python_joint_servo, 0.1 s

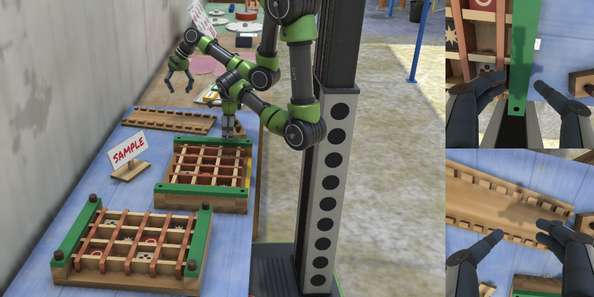R joints 32 -4 118 25 -83 144, 438 -391 150, -1 0 -100, -99 -15 1, 48, tips 0 -33 145, 12 32 147, -12 32 147. L joints -51 -19 125 26 -77 134, 242 -44 108, 3 2 -100, -12 -99 -2, 43, tips 0 30 146, 12 -29 147, -12 -29 147. Torso joints 720. Base. Camera 321 1598 914, -3 -88 -47, -100 3 1
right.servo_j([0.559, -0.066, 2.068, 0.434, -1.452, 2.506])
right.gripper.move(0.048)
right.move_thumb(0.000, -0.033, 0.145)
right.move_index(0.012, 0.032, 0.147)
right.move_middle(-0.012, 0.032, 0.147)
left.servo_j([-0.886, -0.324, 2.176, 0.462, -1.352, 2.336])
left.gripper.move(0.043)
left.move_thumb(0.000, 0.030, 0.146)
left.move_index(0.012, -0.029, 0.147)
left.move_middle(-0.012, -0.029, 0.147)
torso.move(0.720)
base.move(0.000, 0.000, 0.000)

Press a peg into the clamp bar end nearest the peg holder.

right.servo_j([0.559, -0.065, 2.067, 0.434, -1.451, 2.506])
right.move_thumb(0.000, -0.032, 0.146)
right.move_index(0.012, 0.033, 0.147)
right.move_middle(-0.012, 0.031, 0.147)
left.servo_j([-0.787, -0.246, 2.178, 0.484, -1.447, 2.338])
left.gripper.move(0.033)
left.move_thumb(0.000, 0.024, 0.146)
left.move_index(0.012, -0.023, 0.147)
left.move_middle(-0.012, -0.023, 0.147)
